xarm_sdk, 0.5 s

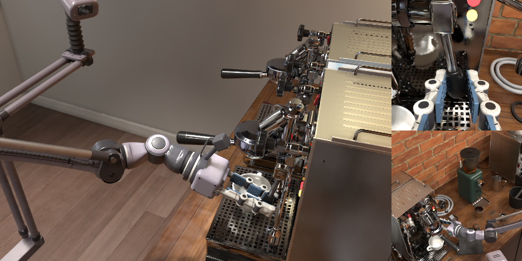R 536 351 245, 95 11 -30, 12 -99 2, 22. Camera 640 -182 782, -36 74 -57, 90 43 0
arm.set_servo_cartesian([536.0, 350.6, 244.9, 176.2, -72.4, 10.4])
arm.set_gripper_position(180)

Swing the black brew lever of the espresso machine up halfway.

arm.set_servo_cartesian([504.9, 347.0, 260.7, 179.3, -55.0, 7.2])
arm.set_gripper_position(120)
